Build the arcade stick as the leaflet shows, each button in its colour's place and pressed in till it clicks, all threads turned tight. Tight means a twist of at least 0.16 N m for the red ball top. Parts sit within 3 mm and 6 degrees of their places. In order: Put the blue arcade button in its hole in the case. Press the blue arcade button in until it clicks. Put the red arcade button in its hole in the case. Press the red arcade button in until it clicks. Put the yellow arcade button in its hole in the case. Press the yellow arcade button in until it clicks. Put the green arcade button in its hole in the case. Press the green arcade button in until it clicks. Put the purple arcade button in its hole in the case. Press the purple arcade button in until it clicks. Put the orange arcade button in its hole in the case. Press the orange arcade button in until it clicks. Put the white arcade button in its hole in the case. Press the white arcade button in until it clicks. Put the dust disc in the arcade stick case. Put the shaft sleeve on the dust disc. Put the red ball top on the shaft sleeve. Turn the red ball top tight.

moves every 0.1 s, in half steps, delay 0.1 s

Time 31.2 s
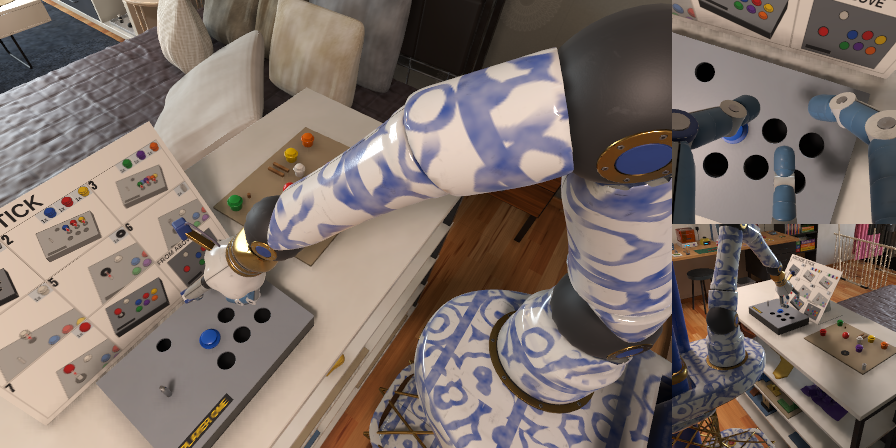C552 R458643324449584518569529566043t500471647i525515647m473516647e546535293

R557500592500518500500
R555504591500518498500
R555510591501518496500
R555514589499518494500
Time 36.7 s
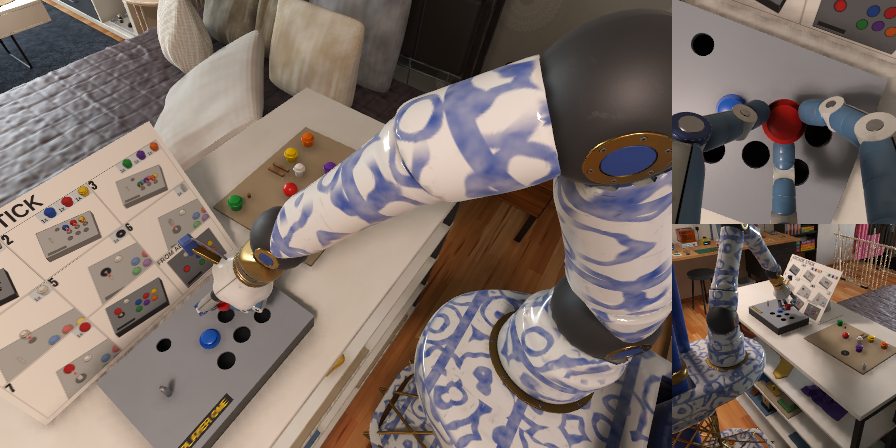C552 R459649319452587514566525571026t500479647i518510646m482511646e544536294

R500524498t500504498i495498498m505498498
hold
hold
hold
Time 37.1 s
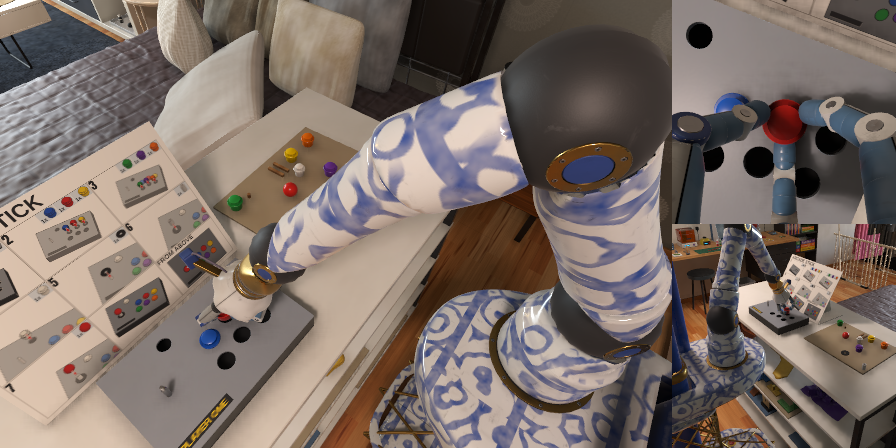C552 R459655317453587513565525571026t500480646i518511646m482511646e540539295

R502506502498498502500
R499512504495498503500
R499514504497500504500
R500510500
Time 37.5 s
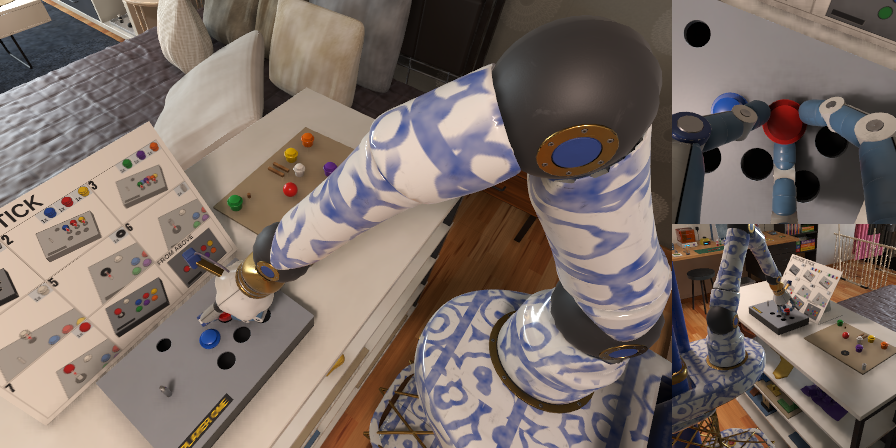C552 R459656318451587511565527571026t500480646i518511646m482511646e540539298

R500510498
R500510502
hold
hold
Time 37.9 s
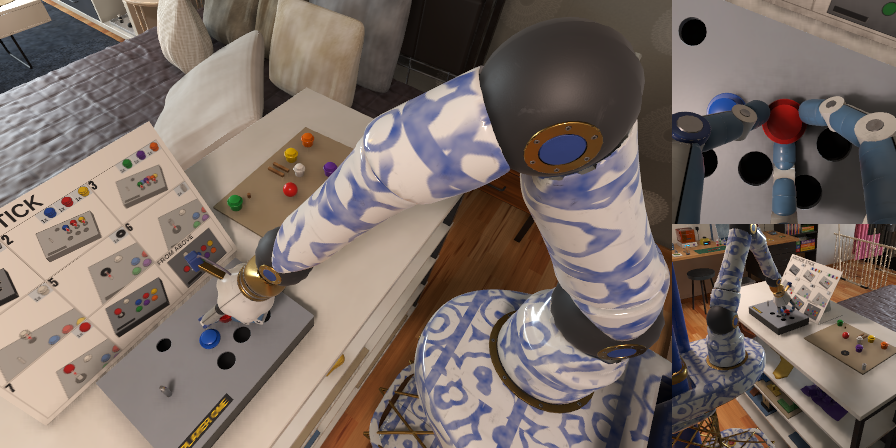C552 R459658318451586512565527571026t500479646i519510646m482510645e539540299

Rt500505498i493497497m504497499
Rt500506498i493496497m505497499
R500502500t500505499i494497498m504498499
Rt500501499i498499499m501499499
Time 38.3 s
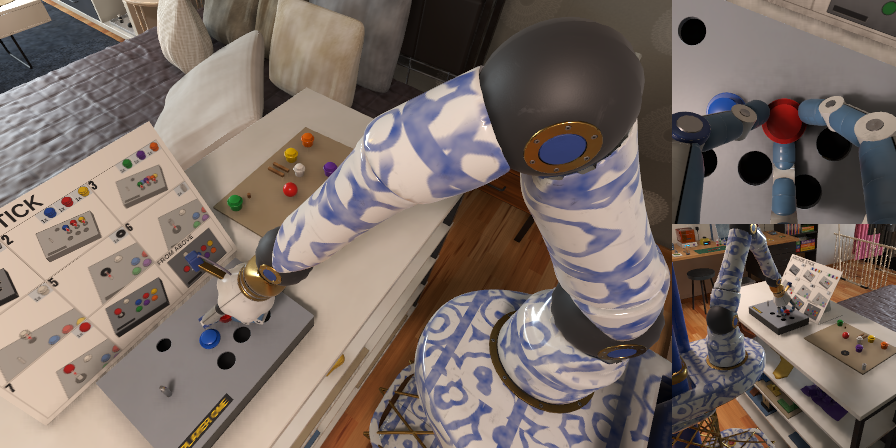C552 R459658318451586512565527571025t500479646i519510646m482510646e539540299

R500500500t500499500i500501500m499500500
Rt500499500i501501500m499501500
Rt500498500i502502500m498502500
Rt500498500i502502500m497502500
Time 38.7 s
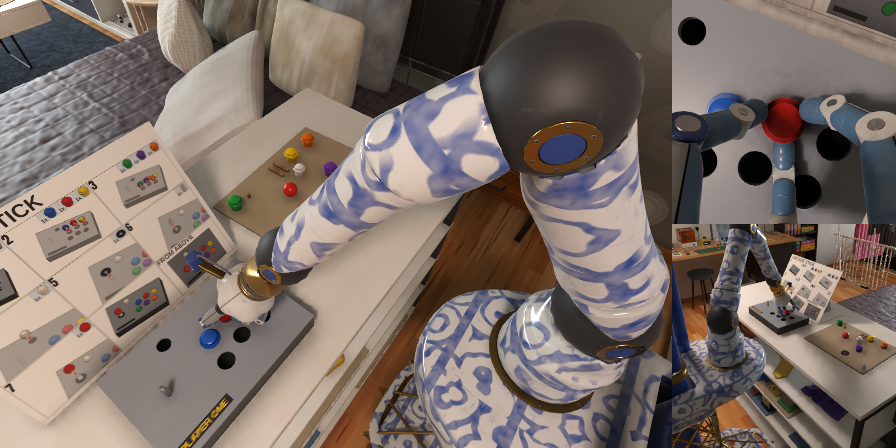C552 R459658318451586512565527571028t500477647i520510647m482510645e539540299

R500498500t500494500i505503500m493504501
Rm491505502
R500496500i503502500m490505502
R504490501m490505502
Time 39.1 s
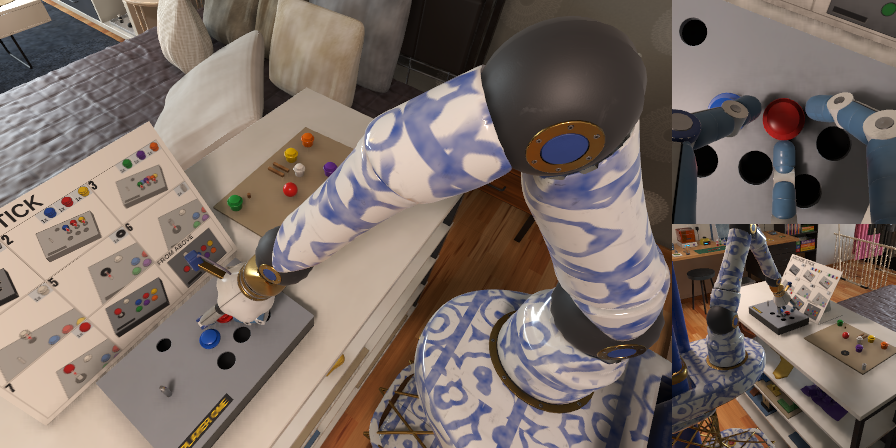C552 R459658318451586512565527571038t500472647i524513647m479512645e539540299

R504480503m491505502
R491464504m493504502
R477458506m502499500
R468478508m505498500
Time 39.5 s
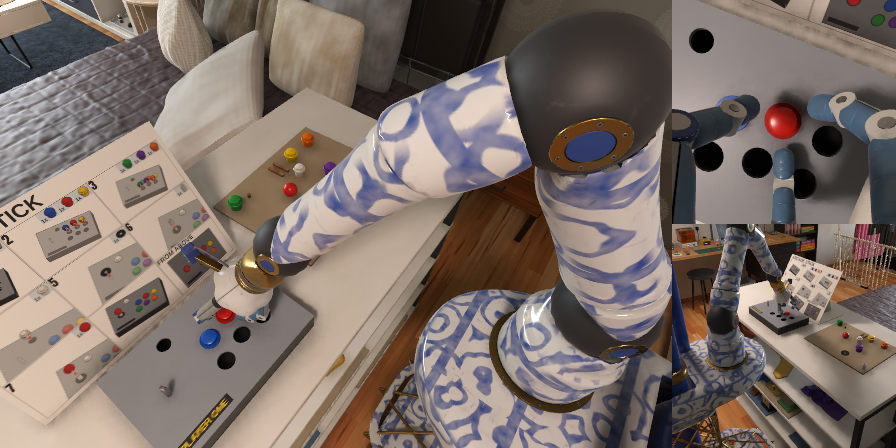C552 R458652318451586511564527571046t500471647i525514647m469517647e541538298

R468504508m505497499
R479520504
R494524501
R502522500
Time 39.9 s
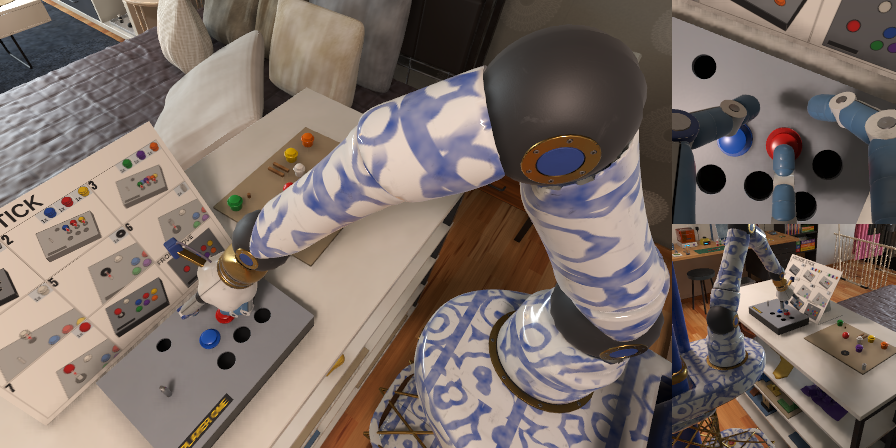C552 R452653319451586511565527571042t500471647i525514647m474515647e538540297

R502524500
R500520500m497503502
Rm494505504
Rm491506505
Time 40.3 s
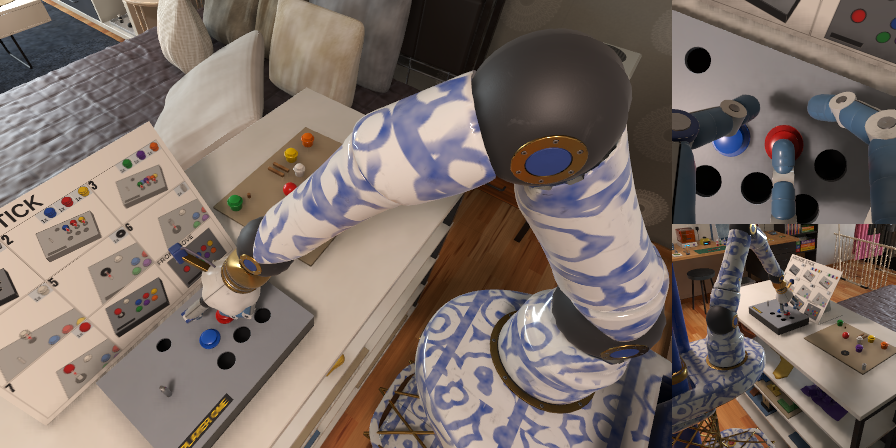C552 R453656319451587511565527571036t500471647i525514647m482510643e537541298

Rm489507506
R496506501m487509507
R495488503m486509507
R498468510m485510506
R508450534502502502500m487509504
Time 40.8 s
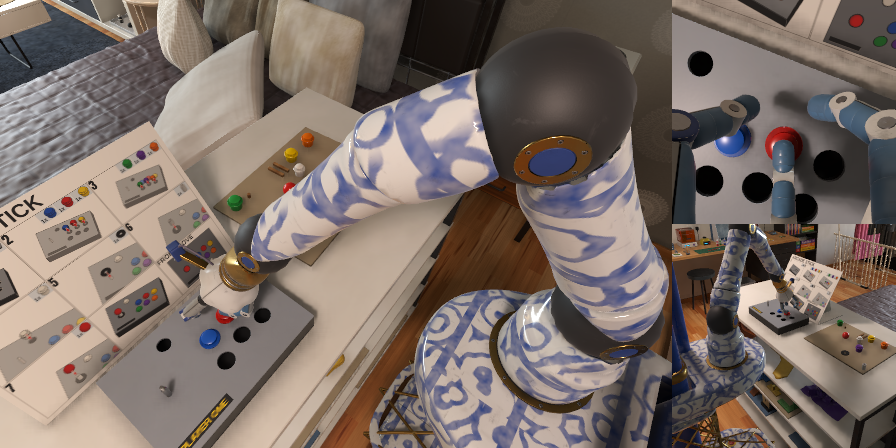C552 R453654320451587511565527571041t500471647i525514647m476514647e537541298

R517442562502506502500m497502500
R525458586502508502500m505497498
R529478601503510505500m507495497
R531490607503510505500
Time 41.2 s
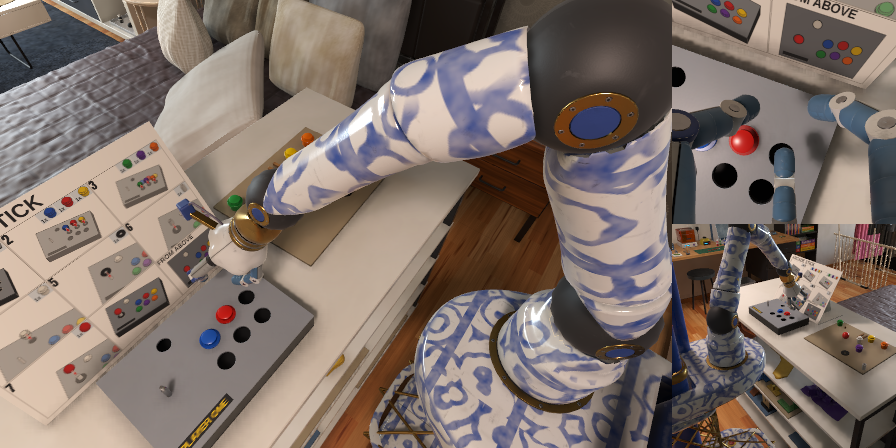C552 R457644334450586515567527569045t500471647i525514647m471517648e544536302

R531494607504510503500m503498499e521498563
R531494607504510503500e521502563
R531496609504508503500e520504558
R529498607504508503500
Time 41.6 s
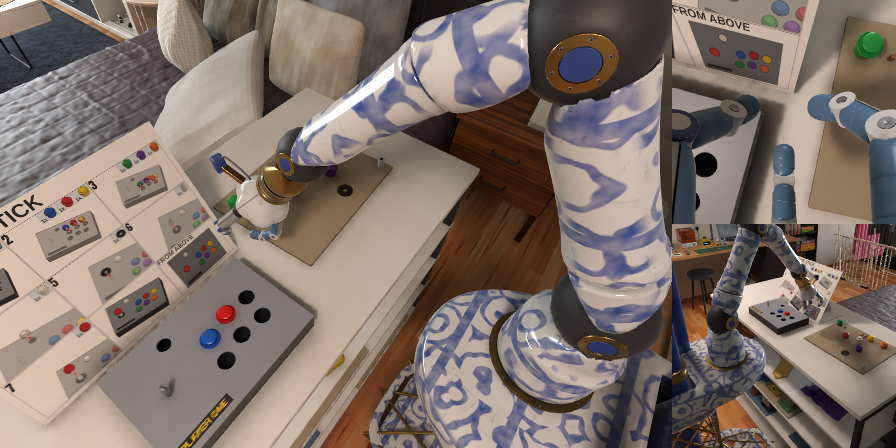C552 R463643357449584520571527564042t500471647i525514647m474515647e549536314

R530500605502510502500
R531502607500510502500
R531506609500508500500
R529508609500508498500
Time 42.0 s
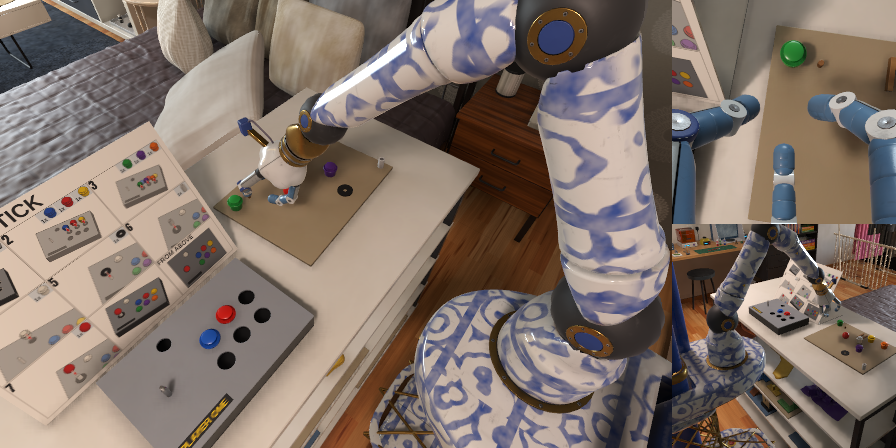C552 R470643380450583524575528560042t500471647i525514647m475515647e552538326

R529510607498508498500
R530510605498508498500
R531512607499510496500
R529514607499510496500
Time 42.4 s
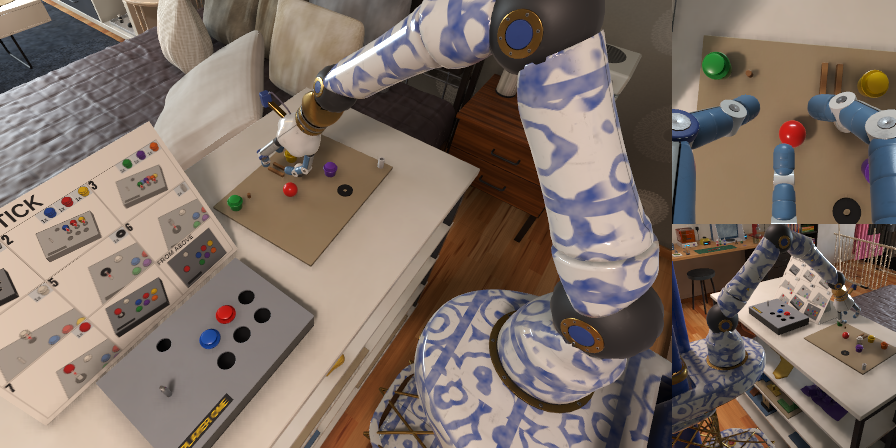C552 R476645402453585526579527555042t500471647i525514647m475515647e552544338

R528516603498508498500
R524522594498506498500
R515530576500506498500
R504536547
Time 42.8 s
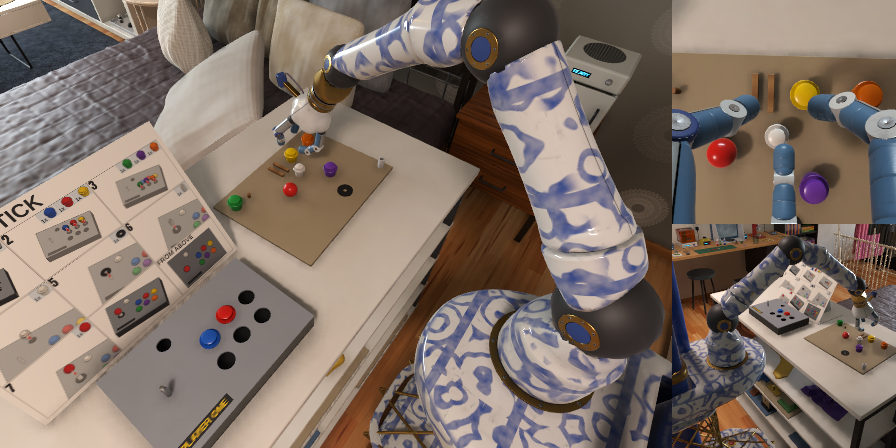C552 R482649423457586526582526550042t500471647i525514647m475515647e551553348

R498536524
R497522508
hold
hold
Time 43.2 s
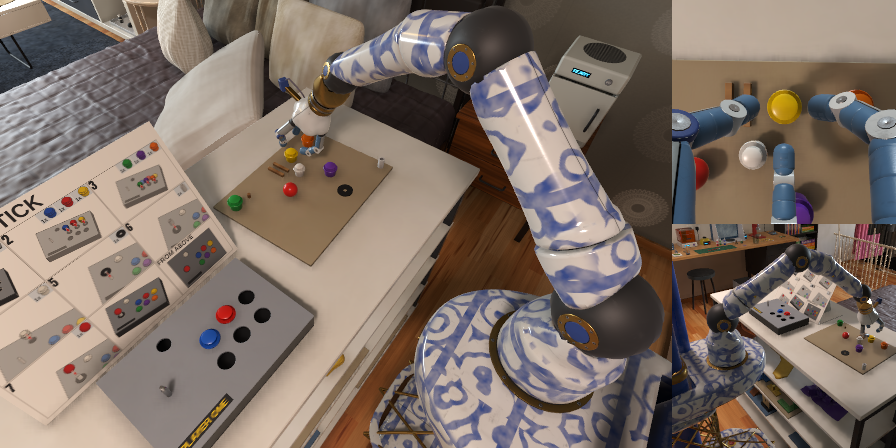C552 R482655428458586527583525550042t500471647i525514647m475515647e549560353

hold
hold
R498512502
R495526503
R493536507
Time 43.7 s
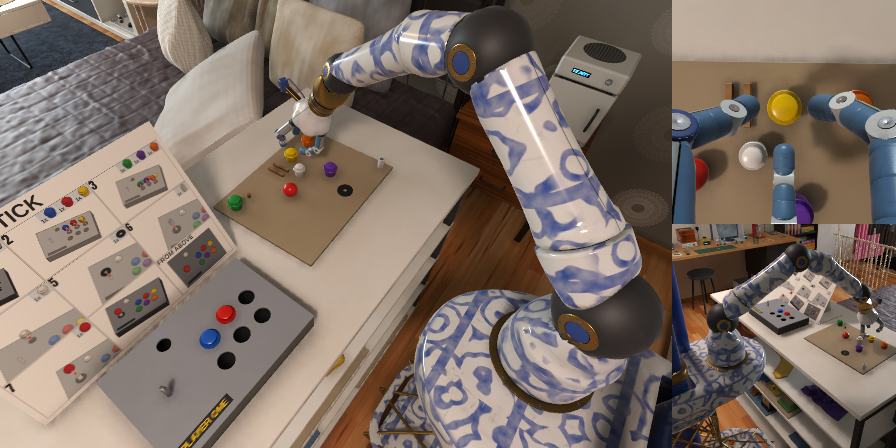C552 R481656428457586528583525550042t500471647i525514647m475515647e549560354

R491536506t500502500i498499500m502499500
R493532505t500504499i495498499m505497499
R493526503500500500500t500502500i498499500m502499500
R498514502
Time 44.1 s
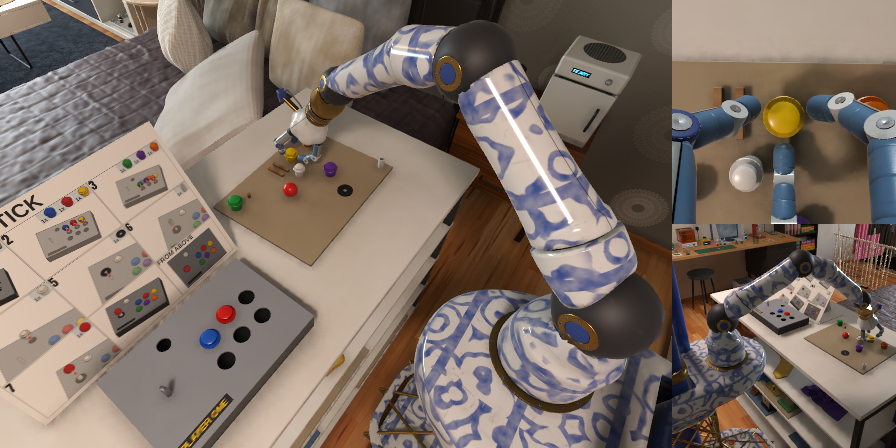C552 R480663429458586528583525550038t500473647i523513646m476514647e547566356

hold
hold
hold
R500502500t500503500i498499500m502499500
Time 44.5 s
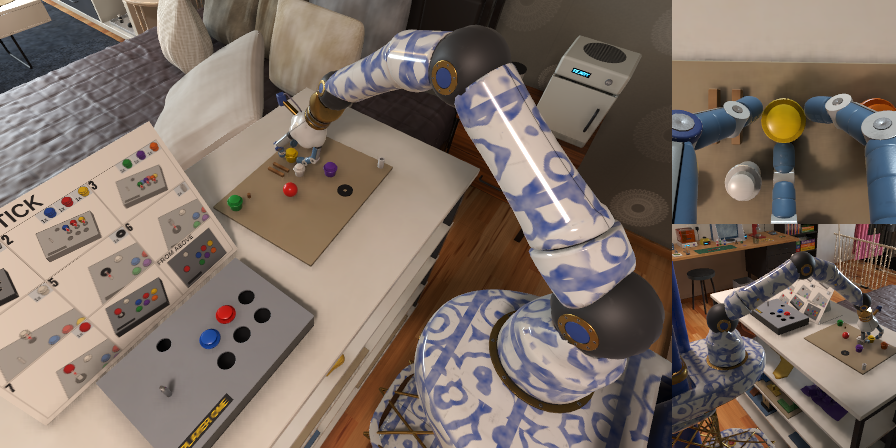C552 R480665430458586528583525550036t500473647i522513646m477513647e546567357

R500504500t500504499i496498499m504498499
Rt500503500i498499500m502499500
Rt500505500i496498500m504498500
Rm504498500
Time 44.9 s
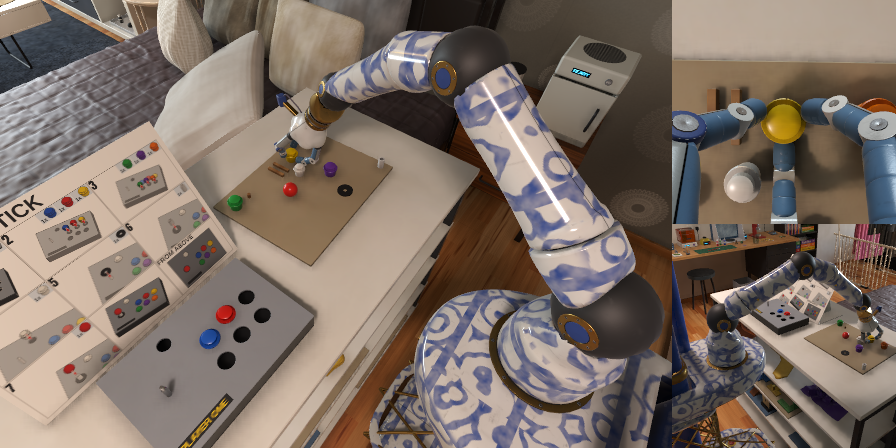C552 R479666430458586528583525550030t500477646i520512646m480512646e546567357

Rt500505500i496498500m504497500
Rt500502499i498498499m502498499
Rt500505498i493496497m506496497
Rt500509496i489494495m510494495
Rt500509496i489494495m511494495
hold
Ri490494495m510494495
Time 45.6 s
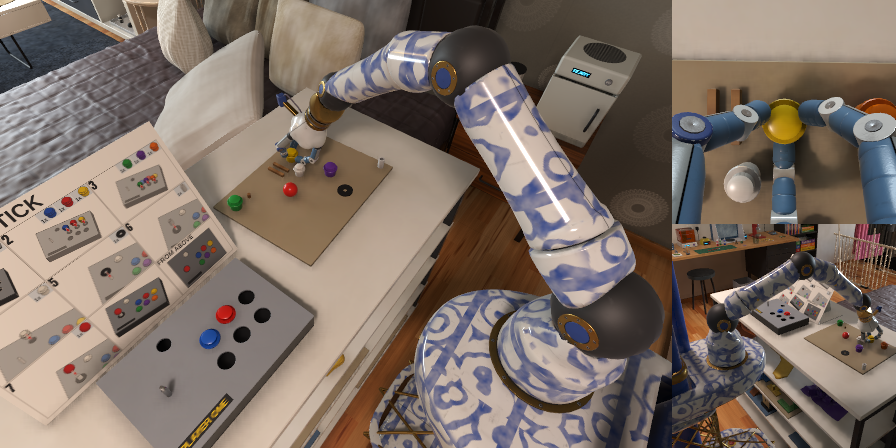C552 R479666430458586528583525550025t500480647i518511646m482510646e546567357

hold
hold
R500478500t500507497i491494496m509495496e509488497
R499452496t500506497i492495496m508495496
R499430482i493495496
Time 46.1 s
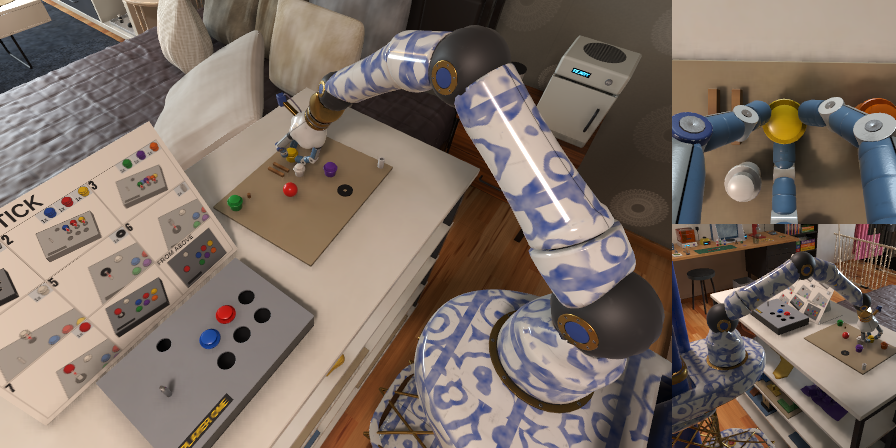C552 R479664430458586528583525550024t500480646i518510646m482510646e547566357

R495422460500498500500m507496497
R492438431502496502500t500506498i493496497
R488460406502494502500t500505498m506496497
R487476394502494502500i493497497
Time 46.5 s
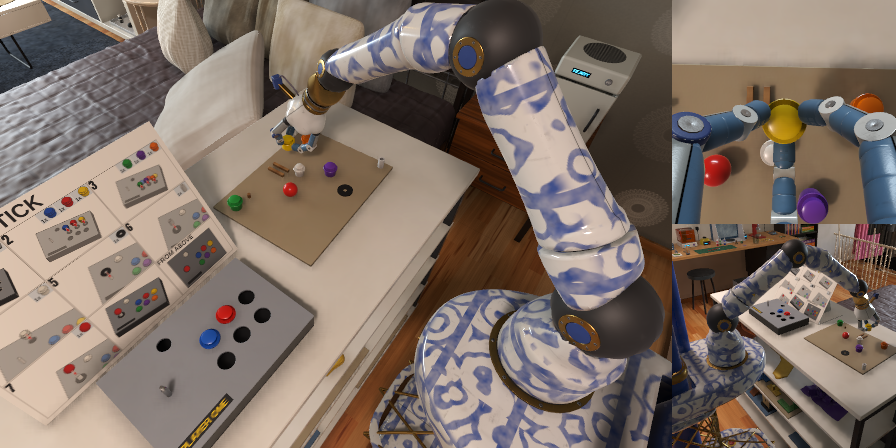C552 R478650421456586528582525551025t500480646i518510646m482510646e549555349

R487480392502494502500
R487482390501494504500
R487482390502494502500i494496497m506497497
R487486390502494502500
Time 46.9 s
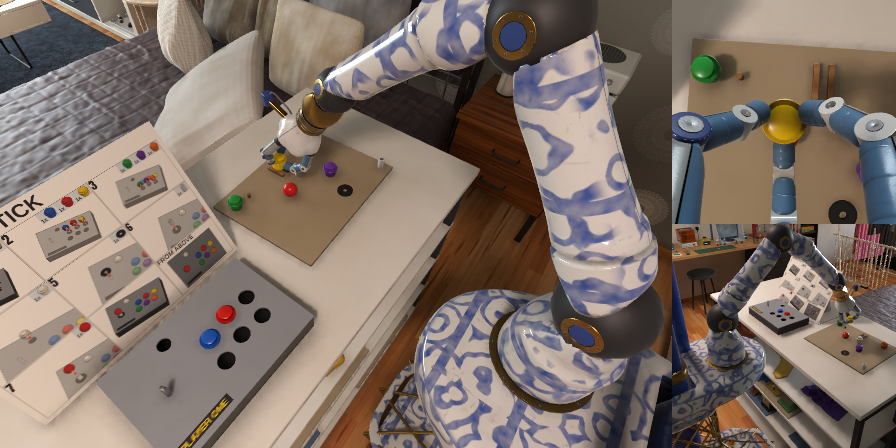C552 R475645399453584528579527555025t500480646i518511646m482510646e552544337

R485488390500492500500
R487492392500492500500
R487496390498492500500
R485500390498494498500
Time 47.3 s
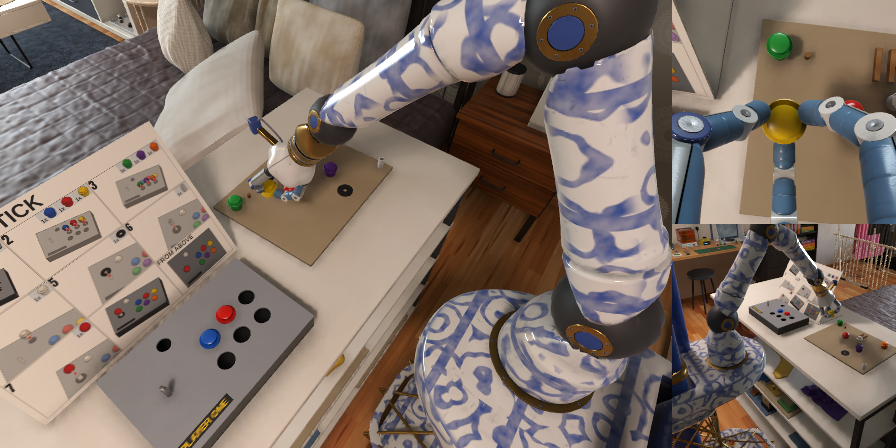C552 R473643376450583526576527559025t500480646i518510646m482511646e553537324

R485502392496494497500
R485504392496492497500
R487506390497492495500
R488506388497492495500
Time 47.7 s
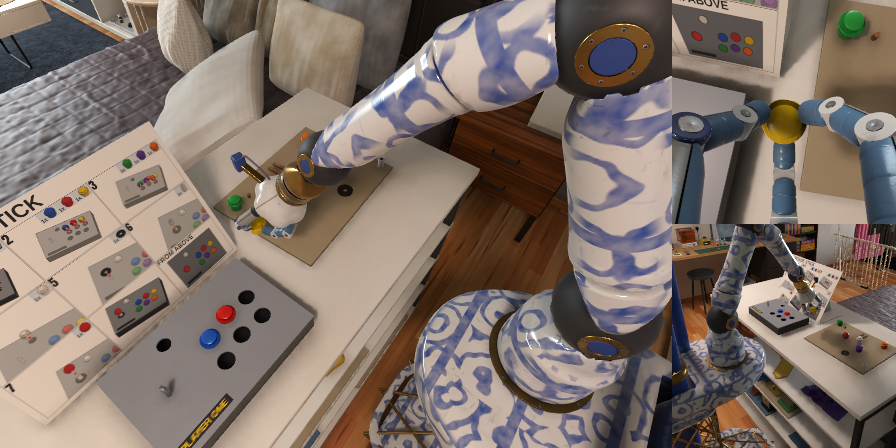C552 R469643352450584523573527562025t500480646i518510646m482511646e552533311

R487508394496492497500
R491526417498494498500
R493544440498496498500
R494550466
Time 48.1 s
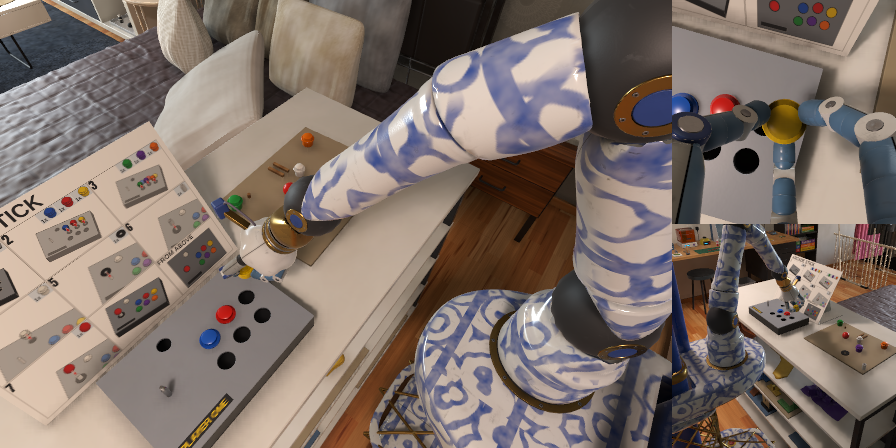C552 R467646331451585519571527566025t500480646i518510646m482511646e550533299

R498542487
R500524498
R500506500500498500500
hold
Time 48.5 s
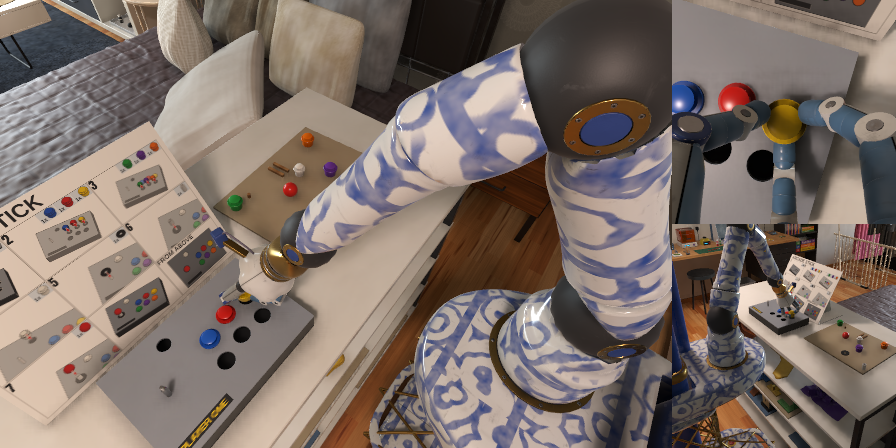C552 R466654326451585518570526566025t500480646i518510646m482511646e544536300

hold
R500506500498500500500
R502512500498500502500
R502512502
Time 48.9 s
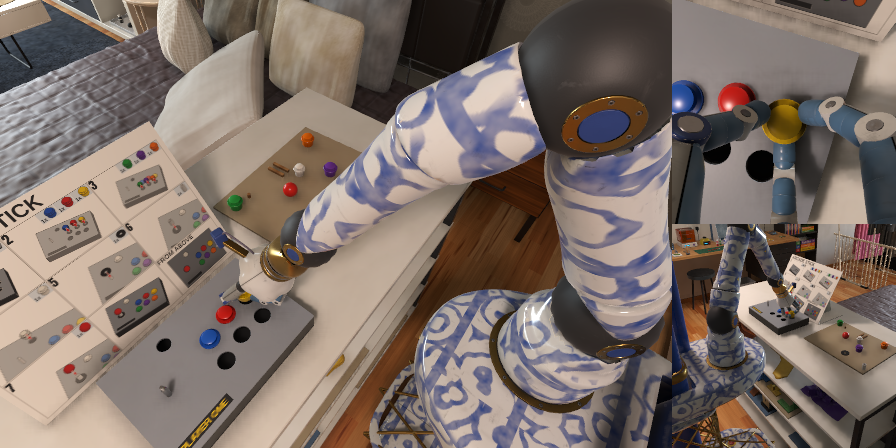C552 R466655326451586517570527566025t500480646i518510646m482511646e544536301

R502510500
R500510498
R500510500
hold
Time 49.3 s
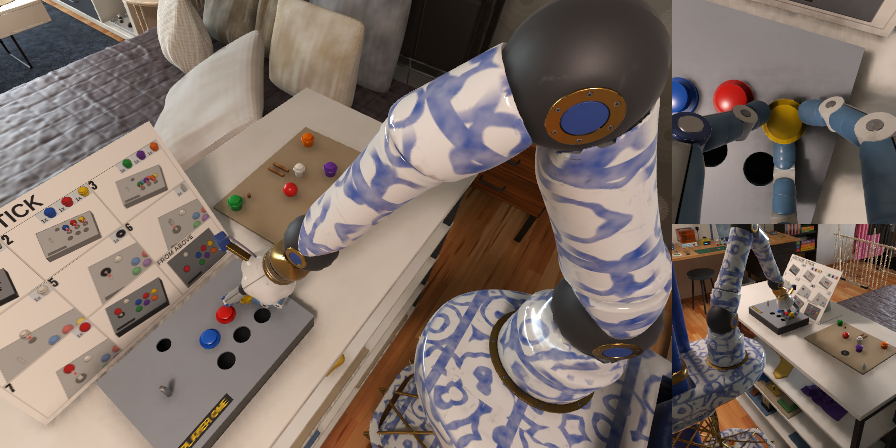C552 R467658326451585517570527566025t500480646i518510646m482511646e543537303

hold
Ri493498497m504497499
hold
Rt500504498i495498498m503498499
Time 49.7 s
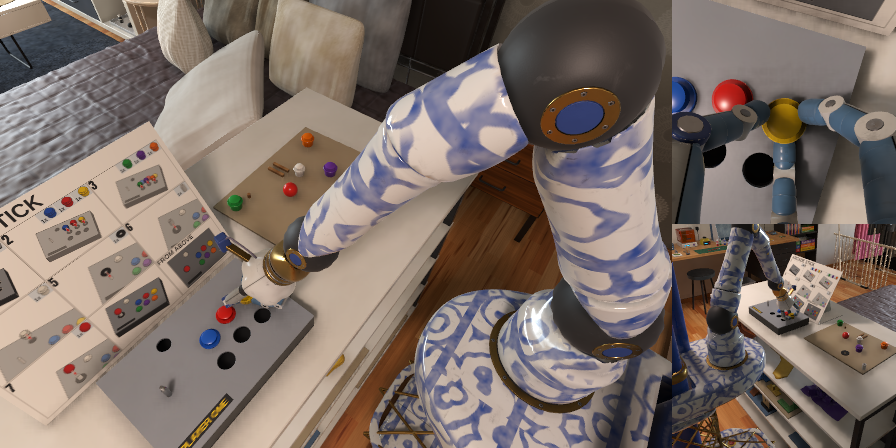C552 R467658326451585517570528566025t500479646i519510646m483510645e542538303

R500502500t500501500i498499500m501499500
R500500500t500499500i501500500m500501500
Rt500499500m499501500
R500500500t500498500i502501500m498501500
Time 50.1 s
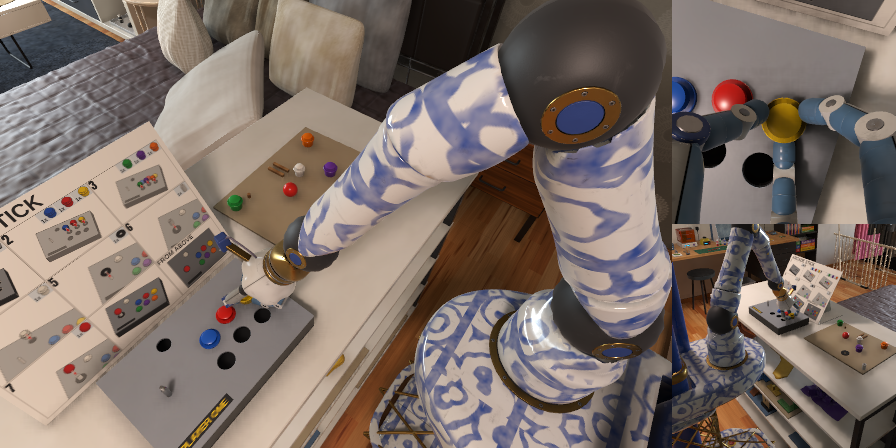C552 R467658326451585517570528566026t500478647i519510646m483510646e542537303

Rt500498500i502502500m497502500
Rt500494500i505504500m493504501
R500498500i504503500m491505501
Rm490506502
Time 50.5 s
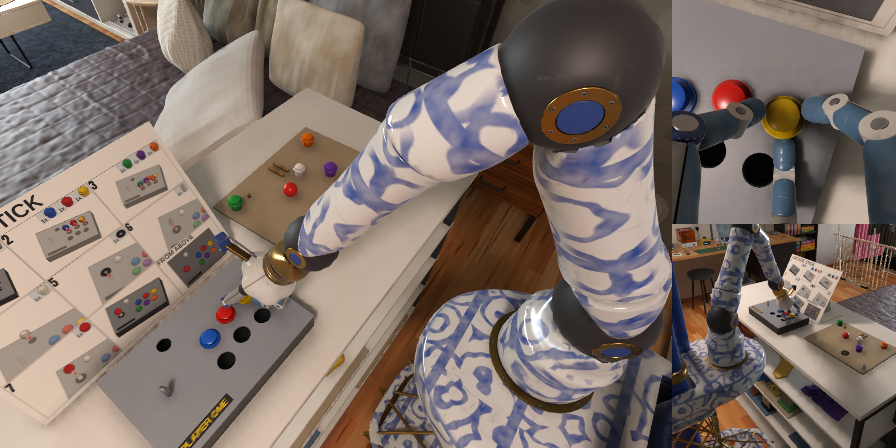C552 R467658326451585517570528566031t500475647i522512646m481511645e542537303

R504492501i501501500m490506502
R506486501m490505502
R504470503m492505502
R493458505m498501501
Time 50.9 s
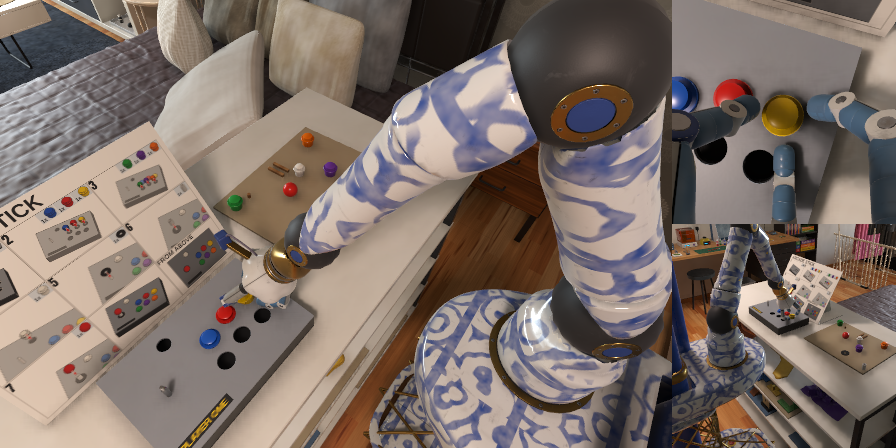C552 R467656326450585517570528566043t500471647i525514646m473516646e544536303

R476464508m504498500
R461482511
R467504512m504497499
R482516507
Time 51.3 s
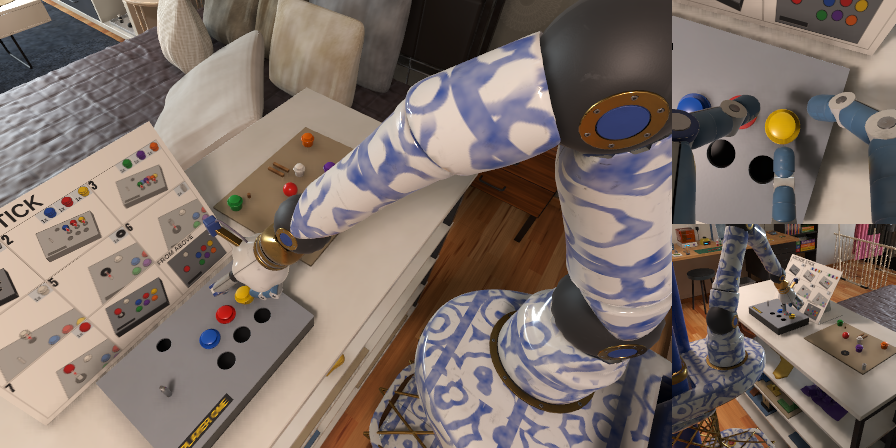C552 R463650328451585516570528566043t500471647i525514646m472516647e545536300

R495522503
R498522500m501500500
R502522500
R502520498
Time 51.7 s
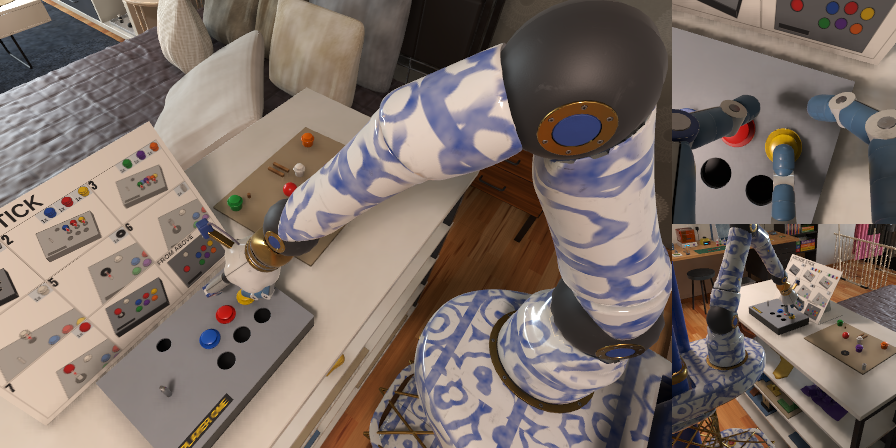C552 R461654329451585517570527566040t500471647i525514646m476514646e541538302

R500516500m496503503
Rm493505504
Rm490506505
Rm489507505
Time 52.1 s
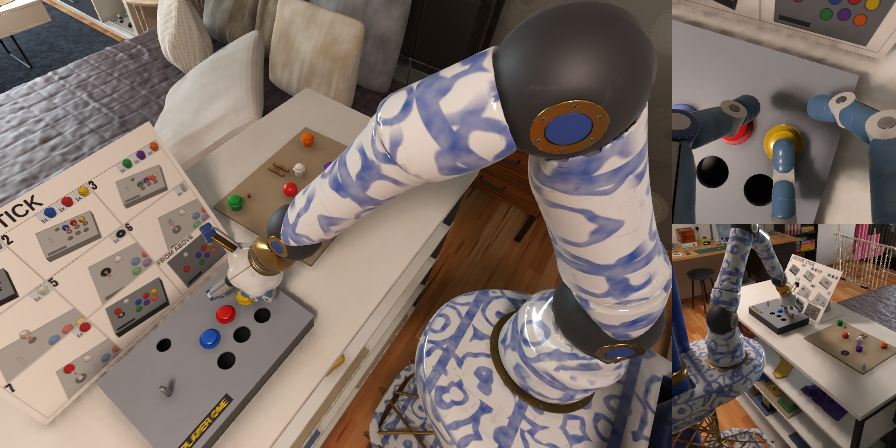C552 R461655329451586517570527566036t500471647i525514646m482510643e541538302

R496506501m487508506
R496490501m486509506
R495470507m485509506
R495450528502504502500m486509504
R494440554501508504500m496503501
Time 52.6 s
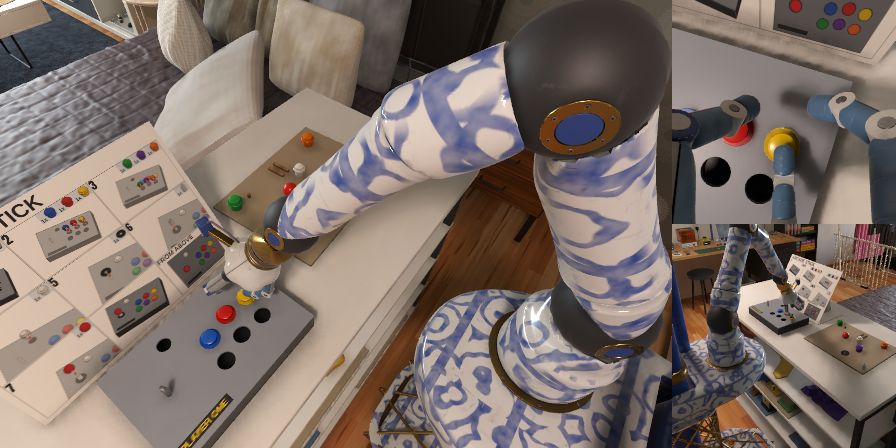C552 R461651330451585517570527566045t500471647i525514646m470518649e542537301

R490454577501512504500m505497498
R489474596503514505500m508495497
R488490601504514503500
R487498603502514502500e481520549
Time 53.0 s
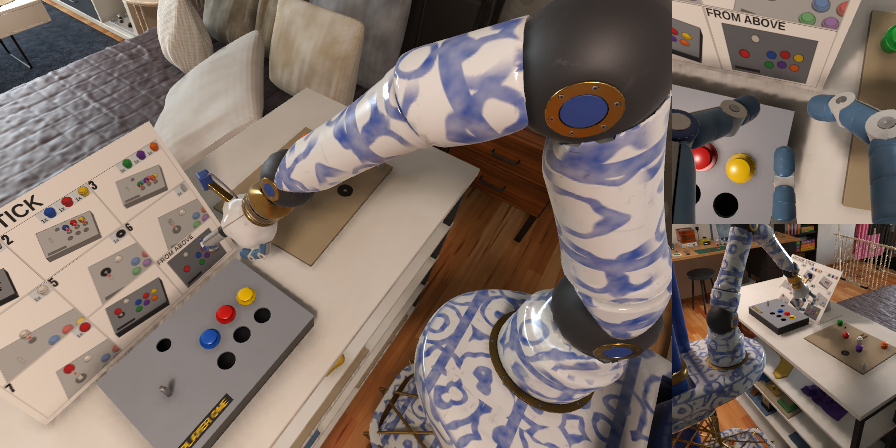C552 R459643347450584522575529560043t500471647i525514646m473516647e545536304

R487504605500514500500e477526551
R487510603500514498500e469532545
R486518601499514496500
R486526597499514494500
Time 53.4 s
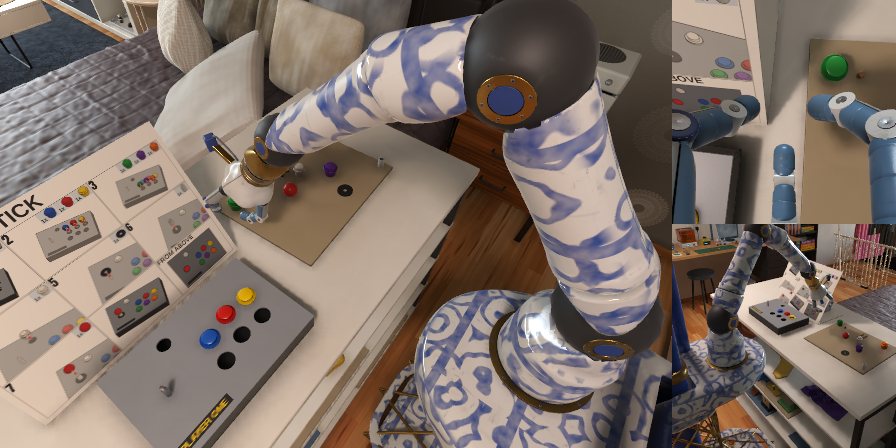C552 R456644369454585527581528552042t500471647i525514646m474515647e539542314

R487534581499512494500
R487538563499510496500
R489538539
R493534519
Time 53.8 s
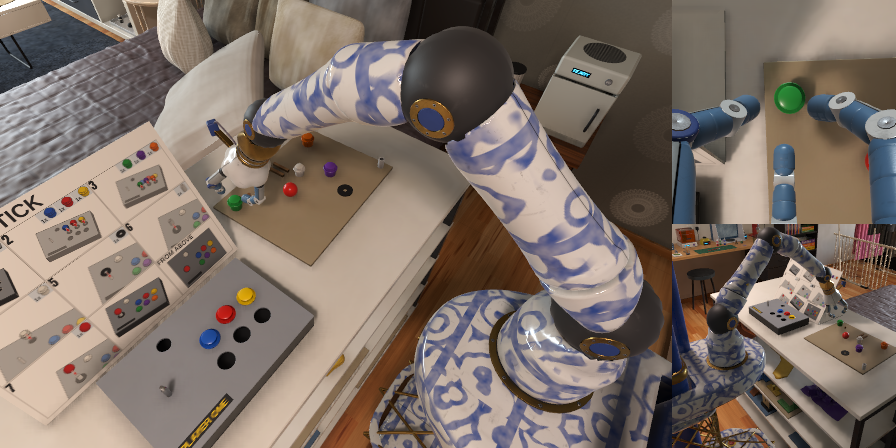C552 R453652385460587529586525545042t500471647i525514646m475515647e531552322

R495520505
hold
hold
hold
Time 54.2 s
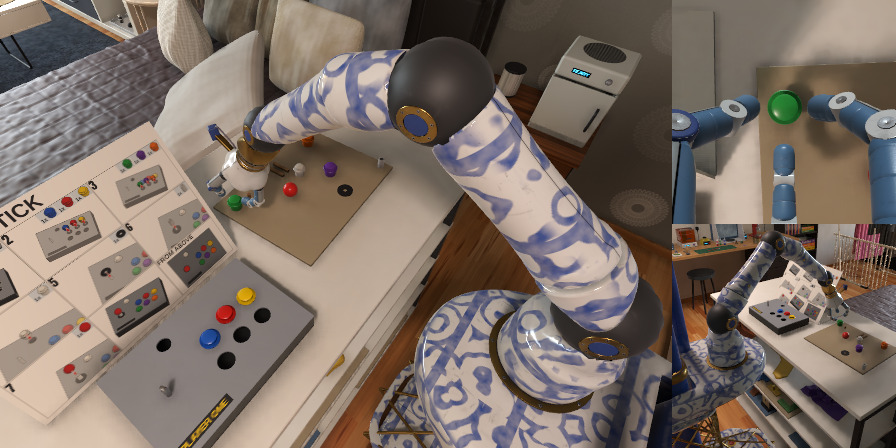C552 R452655387459587529586525545042t500471647i525514646m475515647e528555324

R498512502
R495526505
R493536507
R493538507t500502500i498499500m502498500
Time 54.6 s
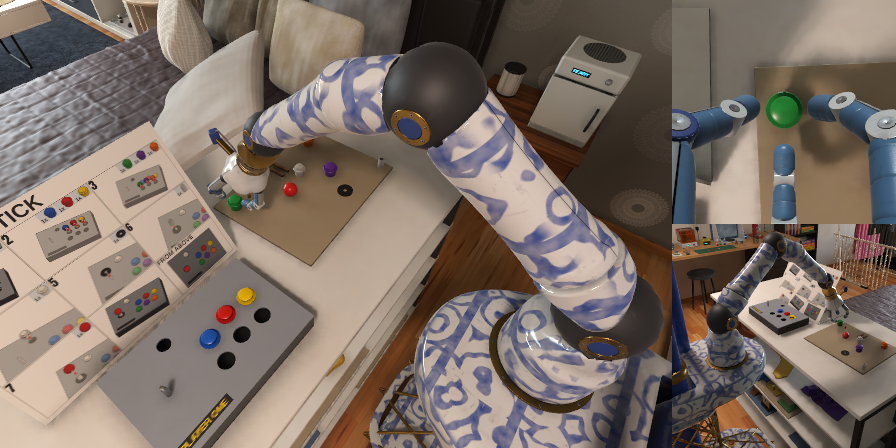C552 R452659387460587529586525545042t500471647i525514646m475515647e527557325

R493534505t500504499i496498499m504498499
R495526503t500502500i499500500m502499500
R498514502t500503499i497499499m503498499
Rt500499500i501501500m500500501
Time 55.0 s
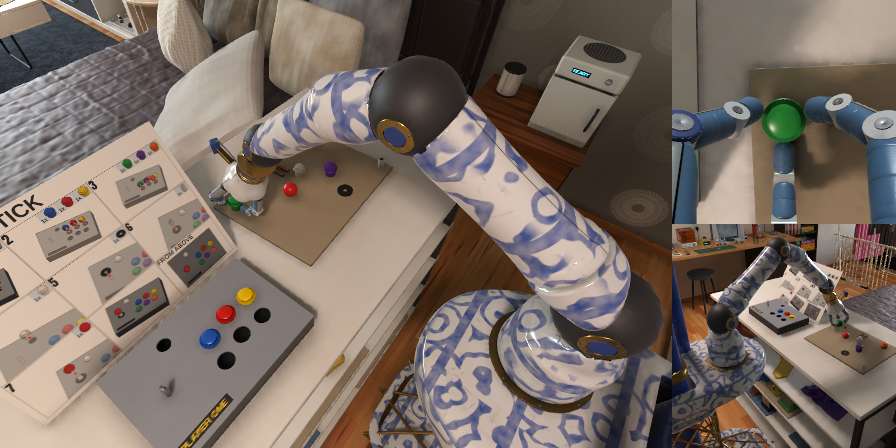C552 R450665388460587529586525545036t500474646i522513646m477513646e525561328

hold
Ri501500501
Rt500502501i499499501m502499500
R500502500t500501500i499499500m504498499
Rt500505499i494496498m508495497
Rt500504500i496498500m504498500
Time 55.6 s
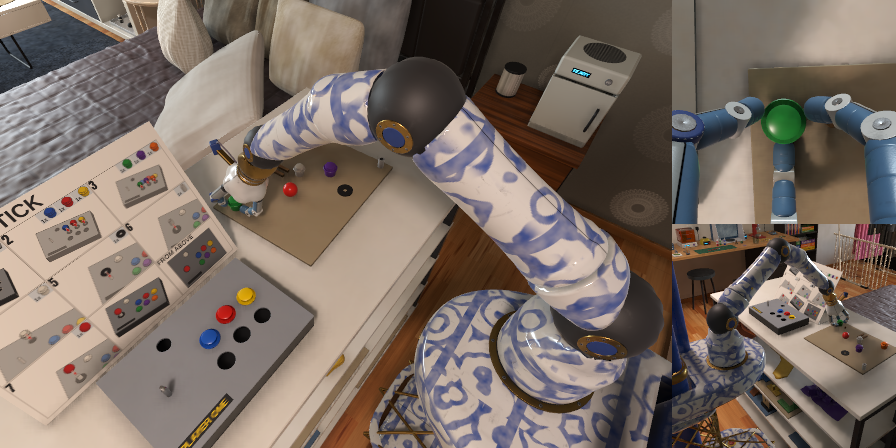C552 R450666388459587529586525545033t500475647i522513646m479512647e525562328

Rt500504500m503498500
Rt500499500i500501500m499500500
Rt500503499i496498498m504497498
Rt500506497i492495496m508495496
